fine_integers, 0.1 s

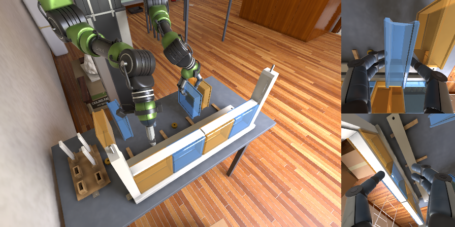R 605 -98 235, -1 3 -100, -93 37 2, 57, tips 0 -38 145, 12 37 146, -12 36 146. L 428 198 158, 0 2 -100, 7 100 2, 44, tips 0 30 145, 12 -31 147, -12 -31 146. Base. Camera 935 -214 706, -58 34 -74, 53 84 -3
60480,-9844,23494,-17603,25951,491,5723,0,-3781,14506,1152,3654,14644,-1152,3650,14636,42845,19792,15797,-1120,-31384,-362,4408,0,3014,14464,1151,-3113,14658,-1151,-3096,14646,0,0,0

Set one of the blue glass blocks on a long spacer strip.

56356,-12170,22869,-14660,27672,790,5787,0,-3809,14508,1151,3694,14630,-1151,3690,14622,45159,16041,20201,-4295,-31127,-354,2938,0,663,13747,1152,-1145,14138,-1152,-1238,14138,-1,5,-1
